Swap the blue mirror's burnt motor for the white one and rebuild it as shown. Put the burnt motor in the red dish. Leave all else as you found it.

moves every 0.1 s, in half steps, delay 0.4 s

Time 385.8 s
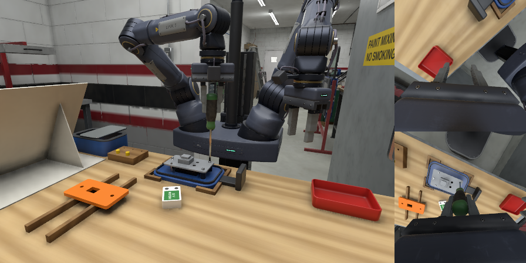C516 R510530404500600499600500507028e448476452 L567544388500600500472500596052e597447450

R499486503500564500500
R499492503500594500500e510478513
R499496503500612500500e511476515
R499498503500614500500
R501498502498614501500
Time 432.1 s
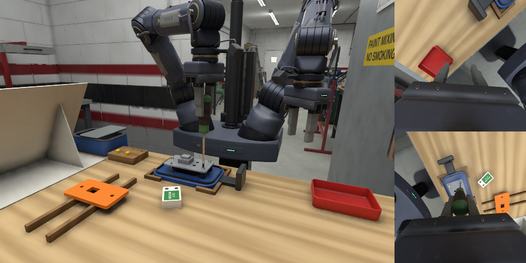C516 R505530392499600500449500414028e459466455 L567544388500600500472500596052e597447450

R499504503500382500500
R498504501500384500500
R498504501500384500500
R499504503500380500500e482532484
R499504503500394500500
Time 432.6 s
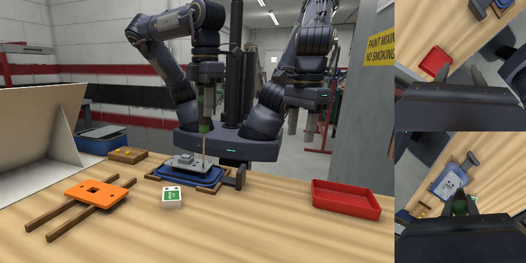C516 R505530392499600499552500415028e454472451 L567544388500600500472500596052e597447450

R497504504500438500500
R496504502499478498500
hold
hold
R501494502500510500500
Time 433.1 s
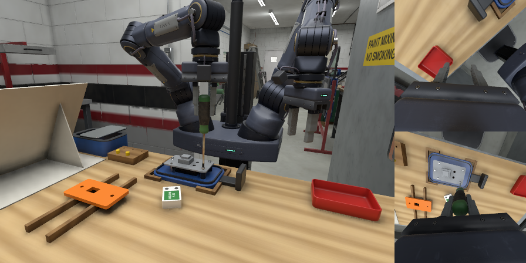C516 R505530392500600499600500496028e450479448 L567544388500600500472500596052e597447450

R501486502500528500500
R499484503500566500500
R499492503500602500500
R499498503500616500500e513480509
R499498503500618500500
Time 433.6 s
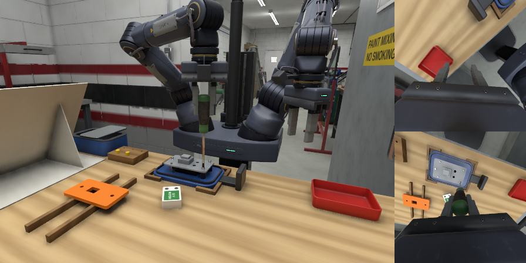C516 R505529392500600499600500494028e450479448 L567544388500600500472500596052e597447450

R499498503500618500500
R499498503500618500500
R499498503500618500500e516482510
R499498503500618500500
R499500503500620500500
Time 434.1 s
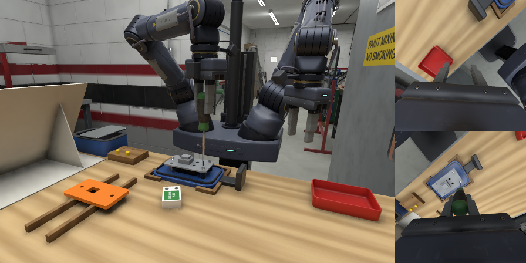C516 R505528392500600500551500414028e453473451 L567544388500600500472500596052e598447450

R500498504500622500500
R502498504500622500500e518484509
R499498503500620500500
R499500503500622500500
R499500503500612500500
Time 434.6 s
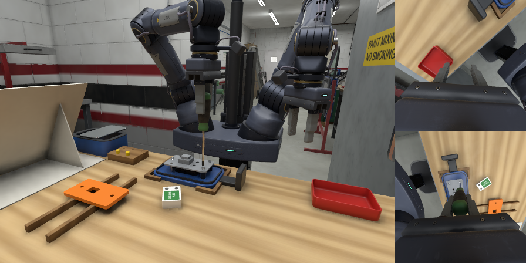C516 R505528392499600500445500416028e458467455 L567544388500600500472500596052e598447450

R499506503500564500500
R499512503500508500500
R499512503500448500500
R499504503500404500500e478520486
R499504503500382500500
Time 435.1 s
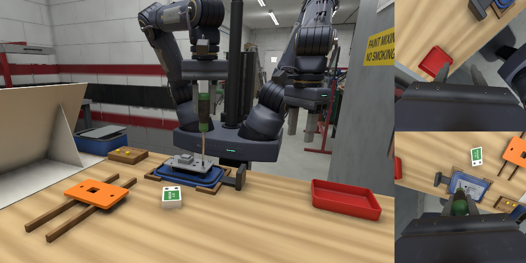C516 R505529392500600501400500505028e464462458 L567544388500600500472500596052e598447450

R499504503500378500500
R499504503500382500500
R499504503500382500500e477524484
R499504503500380500500
R497504504500380500500
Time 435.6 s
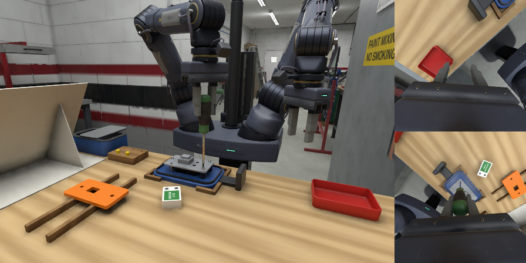C516 R505530392499600500419500441028e461465456 L567544388500600500472500596052e597447450

R497504504500380500500
R499504503500380500500e481528483
R499504503500382500500
R499504503500382500500
R499504503500380500500
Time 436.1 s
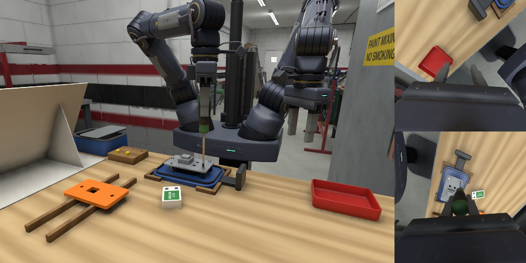C516 R505530392499600499516499401028e456470453 L567544388500600500472500596052e597447450

R499504503500386500500e484532481
R499504503500430500500
R499504503500474500500
hold
hold
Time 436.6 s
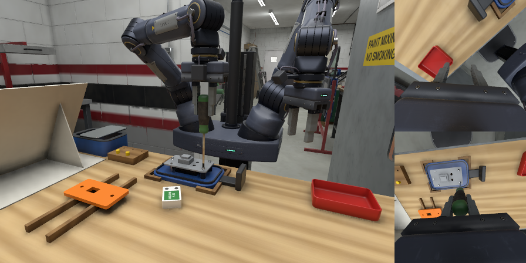C516 R505530392500600499595500469028e451476450 L567544388500600500472500596052e597447450

R499474503500508500500
R492448506502518499500 L493500503500502500500
R464452530500522500500 L455502512500512500500
R429476556500522500500 L413506521500522500500
R411488569500522500500 L391508527499528498500e447496476
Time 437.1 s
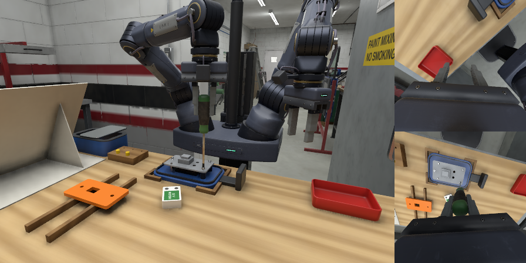C516 R505530392500600499599500488028e450479448 L567544388500600500472500596052e597447450

R409490570500520500500 L389508528500530500500e441496477
R413490570500520500500 L393508526498528501500
R413492570502522499500e455480596 L392508524498528501500
R411492569503522501500e465480598 L391508527501528502500
R411490569501520502500e478478603 L393508526501528502500
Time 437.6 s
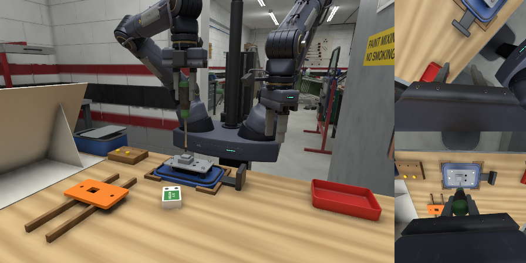C516 R490521403500600499595500468028e442472461 L549546392500600500488500599052e591446446

R413490570500520500500 L392508524501530502500
R415490569500520500500 L395510525500528500500
R411490569501522502500 L392510524498528501500
R413490568501522502500 L398514524499528503500
R418490565502520499500 L426534517501522502500
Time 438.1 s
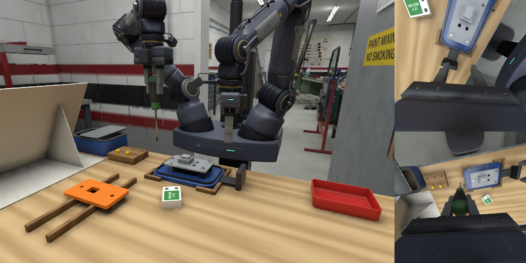C516 R466519421500600499587499450028e431465489 L520549399500600500515500599052e573447440

R423492561502518499500 L452552511501512502500
R451494541501512502500 L478540504499506503500
hold
R502498504 L504500500
hold
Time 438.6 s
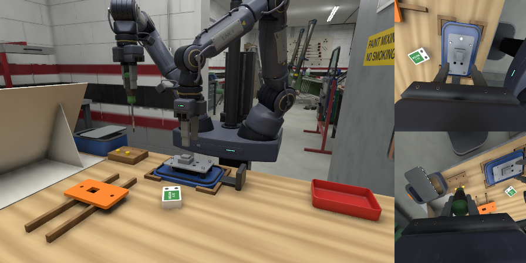C516 R442517439500600499576499435028e439456516 L494555404501600500537500593052e554453435

hold
hold
hold
hold
hold
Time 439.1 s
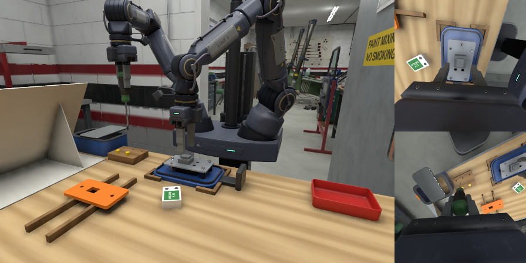C516 R438517442499600499573500432028e445453520 L492559405500600500539500592052e550455434

hold
R505496502 L503498501
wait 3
L503516501
L502536499499502498500
L502548499
L502546499500500500500e473516490
L503526501
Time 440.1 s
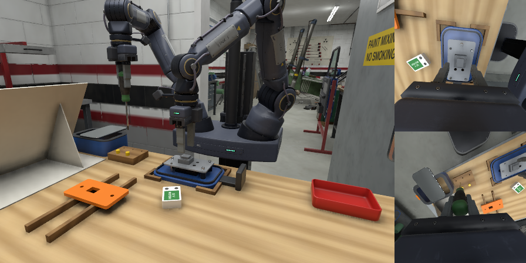C516 R438517442499600499573500432028e446453520 L492558404499600500539500592052e550455434

L504508503
hold
L503498501500500500460
L503498501500500500460
L501498502500500500460
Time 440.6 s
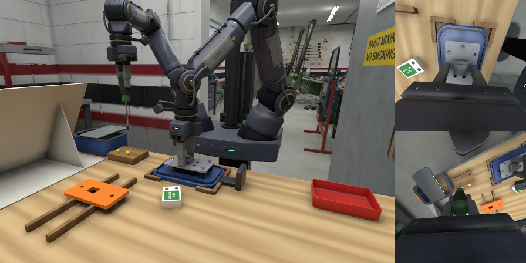C516 R438517442499600499573500432028e446453520 L492569404500600500539500592052e544458431

hold
L503500501500500500460
L503500501
hold
hold
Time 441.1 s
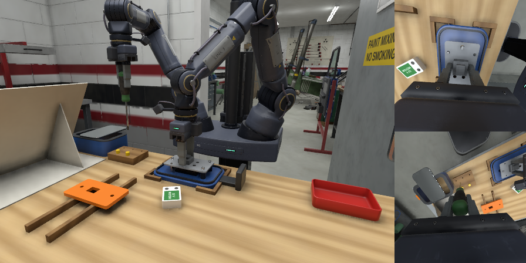C516 R438517442499600499573500432028e446453520 L492569404500600500539500592034e544458431

L503494501
L503488501
L503484501
L503484501
hold
L501496502
hold
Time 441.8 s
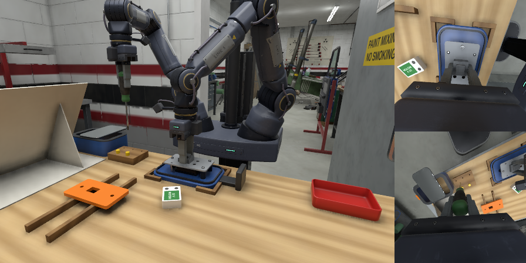C516 R438517442499600499573500432028e446453520 L492567404501600500539500592033e545458432

hold
L502480499
L497462499
L485462496
L472474491
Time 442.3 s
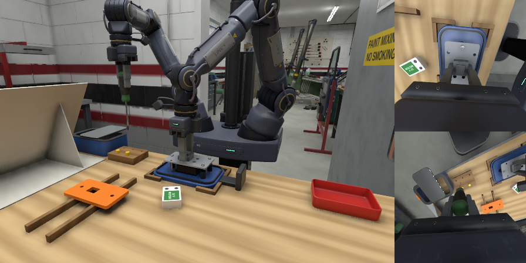C516 R438517442499600499573500432028e446453520 L492566404501600500539500592033e546457432

L456488487
L448494485
L444498484
L441498483
L441498483
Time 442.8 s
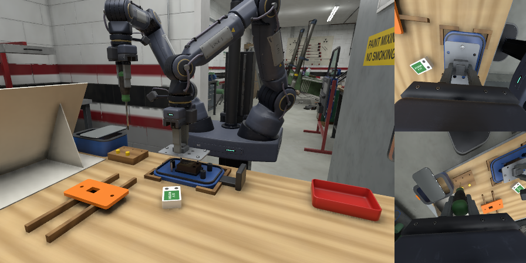C516 R438517442499600499573500432028e446453520 L488559403501600500539500592033e546456433

L441498483
L443498483
L441498483
L441498483
L443500483499500503500
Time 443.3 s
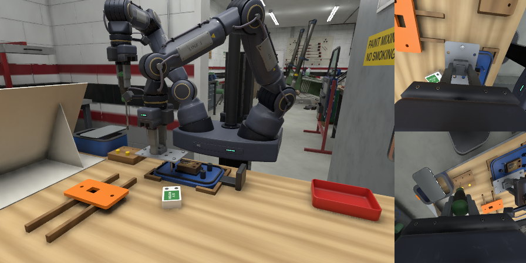C516 R438517442499600499573500432028e446453520 L471558398501600500540500592033e535464430

L446502484
L451504485
L462514489
L477524493
L490534498
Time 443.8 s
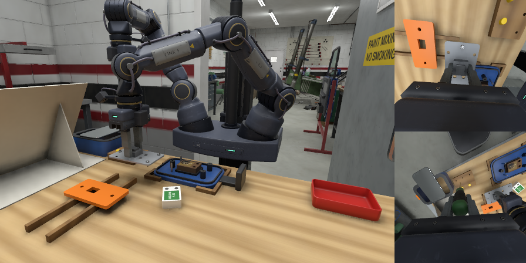C516 R438517442499600499573500432028e446453520 L455559393500600500539500592033e523476428

L497540499
L503540501
L504534500
L503528501
L503520501
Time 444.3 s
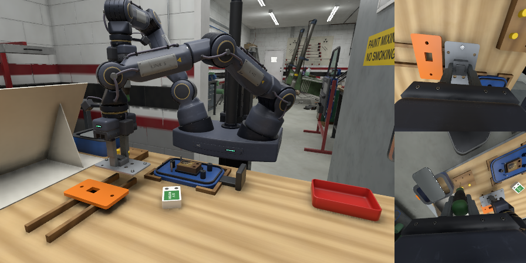C516 R438517442499600499573500432028e446453520 L447565391500600500540500592033e515487426

L503512501
hold
hold
L503500501500500500519
hold
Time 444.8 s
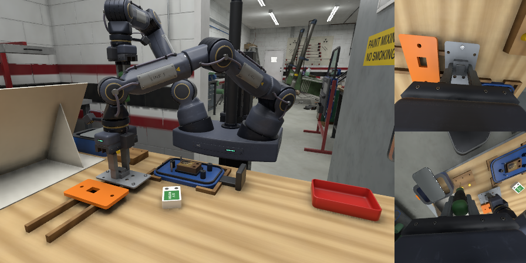C516 R438517442499600499573500432028e446453520 L447574391500600500539500592033e514491425

hold
hold
hold
hold
L503474501
L503434501
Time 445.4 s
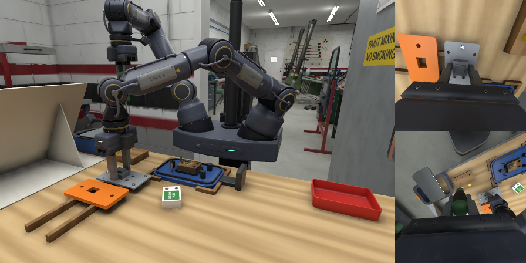C516 R438517442499600499573500432028e446453520 L447574391500600500539500592047e514491425

L515416504501500502512
L536430512
L561458518e545428516
L584482523e557422517
L599494526
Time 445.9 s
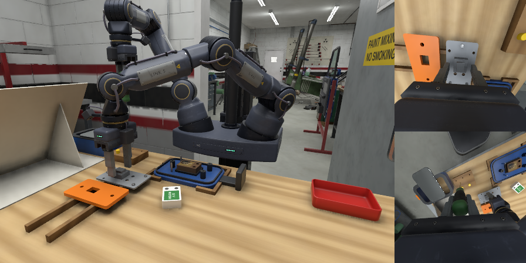C516 R438517442499600499573500432028e446453520 L447568391500600500539500592052e515489425

R503498501 L601498526
L601498526
L601498527
L599502526
L593508525
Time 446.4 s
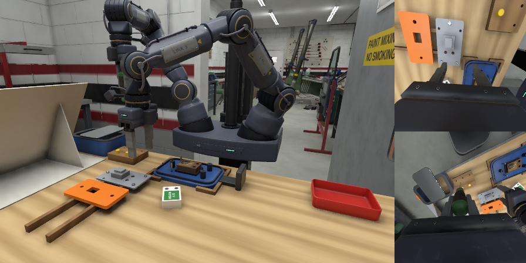C516 R438517442499600499573500432028e446453520 L464558395499600500539500592064e529469429

L573526519
L540554510
L515566504
L504558503
L503536501
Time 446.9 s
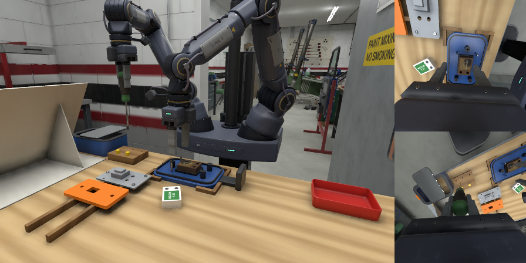C516 R438517442499600499573500432028e445453520 L490559402499600500539500592064e548456433

L504514503
hold
hold
L501498502500500500460
L501500502500500500460
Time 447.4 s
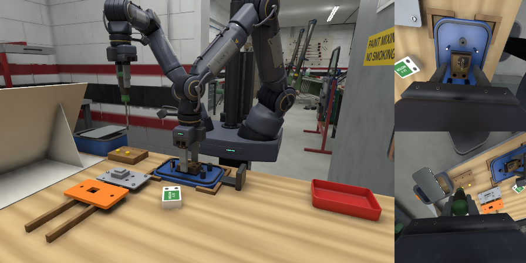C516 R438517442499600499573500432028e445453520 L495573403500600500539500592064e545459429

L503500501500500500460
L503498501500500500460
L503498501500500500460
L503498501498500501490
L503498501498500501490
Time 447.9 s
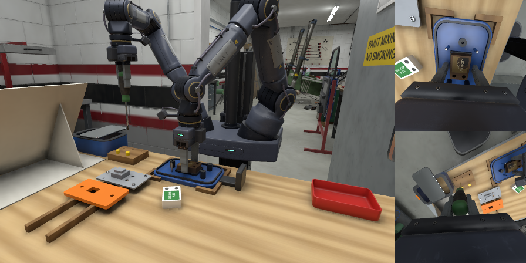C516 R438517442499600499573500432028e445453520 L495573403500600500539500592051e545459429

L503498501500500500490
hold
hold
hold
hold
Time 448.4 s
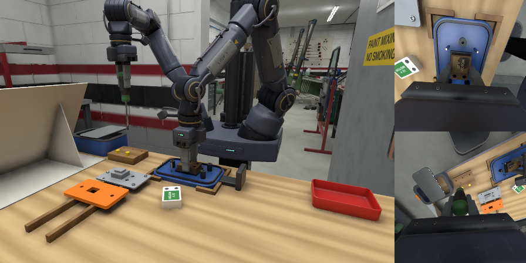C516 R438517442499600499573500432028e445453520 L495573403500600500539501592043e545459430

L501468502
L503436501
L508424498
R504498503 L522436494
L551460482
L581484471
L598496465e558486501
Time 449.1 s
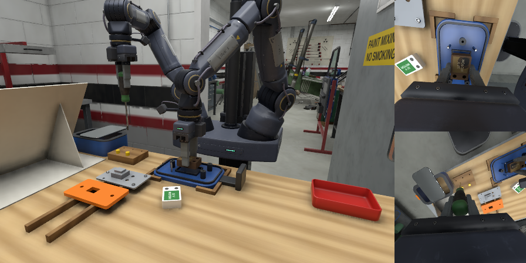C516 R438517442499600499573500432028e445453520 L495566403500600500539500592043e548456431

L602498463
L604498462
L604498462
L601500466
L603500465
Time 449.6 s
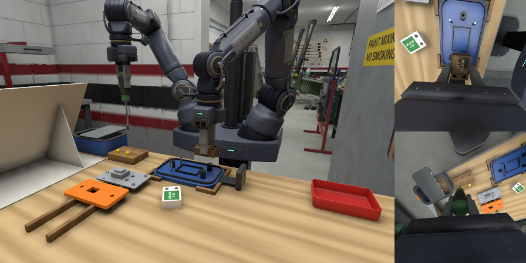C516 R438517442499600499573500432028e445453520 L510557398499600500539500592043e562451433

L602498463
L600498464
L604498462
L602498463
L604498462
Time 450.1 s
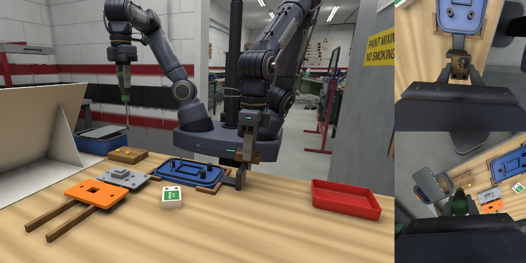C516 R438517442499600499573500432028e445453520 L538558387499600500539500592043e578450433

L602500463
L600500464
L597502466
L578524474
L553544482
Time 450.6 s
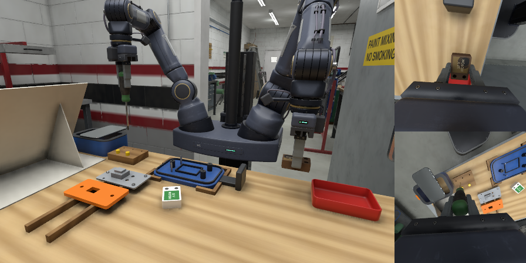C516 R438517442499600499573500432028e445453520 L566557377499600500539500592043e589450434

L527534492499502498500e492512473
L508512498
hold
hold
hold
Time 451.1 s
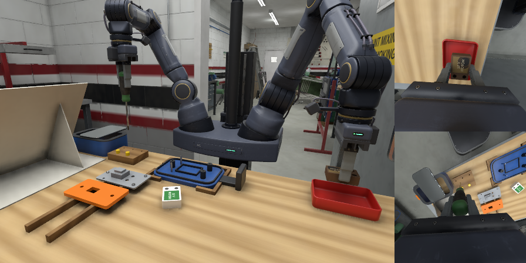C516 R438517442499600499573500432028e445453520 L588563369499600500539500592043e593454428

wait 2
L499498503
hold
L499496503
hold
L499498503
hold
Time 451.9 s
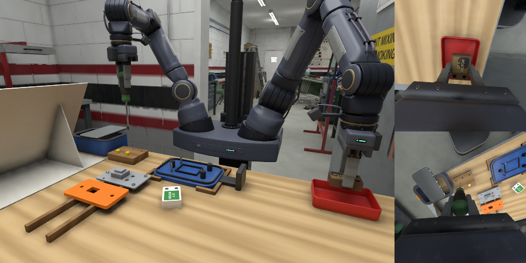C516 R438517442499600499573500432028e445453520 L588564368500600500540500592043e592454427

L500506500
L498516496
L496530497500498500500
L497542499
L500544500
L501534502
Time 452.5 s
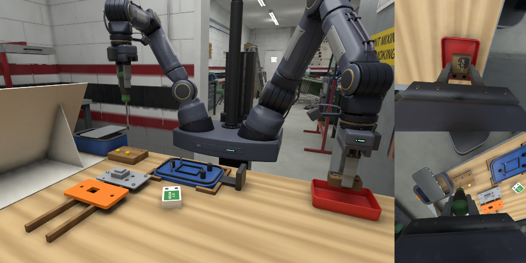C516 R438517442499600499573500432028e445453520 L588565368500600500540500592043e592454427

L502518504
L501506502
L501502502
hold
hold
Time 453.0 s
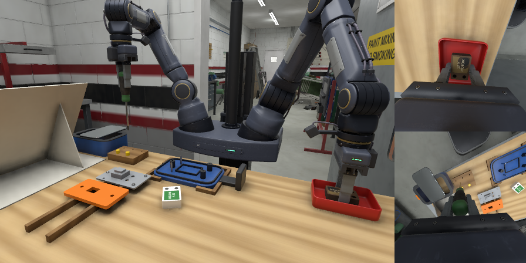C516 R438517442499600499573500432028e445453520 L588575368500600500539500592043e590458420

L501502502500500500512
hold
hold
hold
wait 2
L501474502
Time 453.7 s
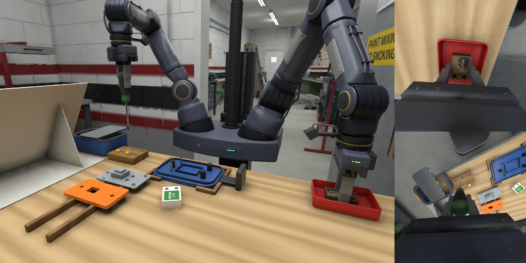C516 R438517442499600499573500432028e445453520 L588575368500600500539500592044e590458420

L501432502
L496406502498498501510
L488406503500494500500
L463428502500480500500
L428466501500458500500
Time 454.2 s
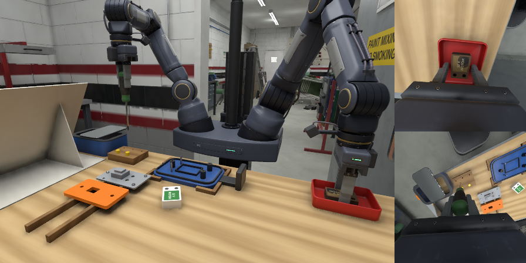C516 R438517442499600499573500432028e445453520 L588572368500600500539500592055e591458421

L403492501502442499500
L397500502502438499500
L393498504500436500500e439500489
L394498506498436501500e436502490
L393498504499436503500e434504491
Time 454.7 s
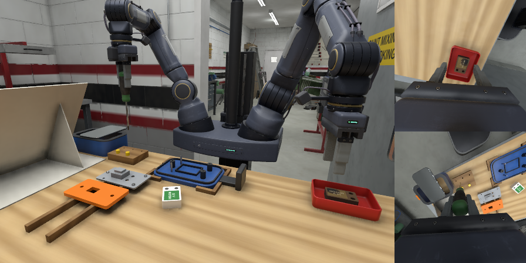C516 R438517442499600499573500432028e445453520 L576555368500600500518500598065e591451432

L395498503501436502500
L395498503501436502500
L395500503500438500500
L395500503500438500500
L397498502500438500500
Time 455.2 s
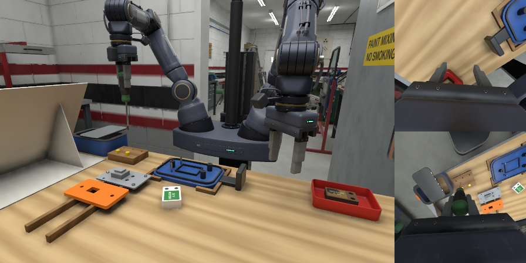C516 R438517442499600499573500432028e445453520 L548555368500600500460500592065e575452429

L400498503499438503500
L398498504499436503500
L393498504501436502500
L397500502500438500500
L403506501500440500500
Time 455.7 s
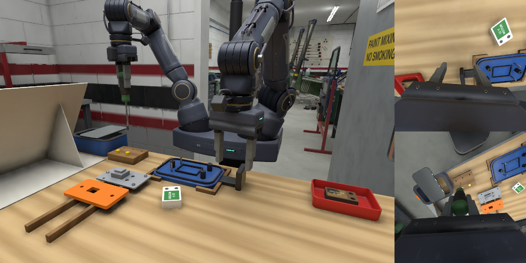C516 R438517442499600499573500432028e446453520 L519554368501600500416500554065e554456427

L412516502498446501500
L439518502499462503500
L475510503501484502500
hold
hold
